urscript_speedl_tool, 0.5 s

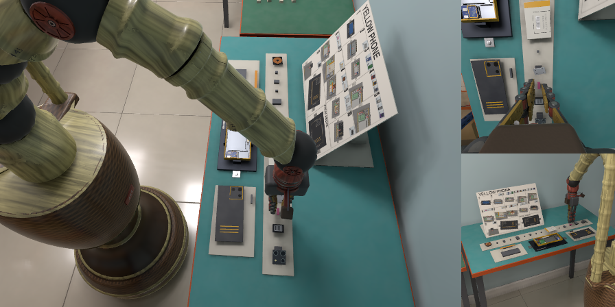R 102 776 293, 0 100 1, 100 0 -5, 16. Base. Camera 835, -3 86 50, 100 3 0

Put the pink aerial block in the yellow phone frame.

speedl(in_tool([-0.010, 0.003, 0.025, 0.00, 0.00, 0.00]), a=5)
rq_move(224)
set_base([0.000, 0.000, 0.000])
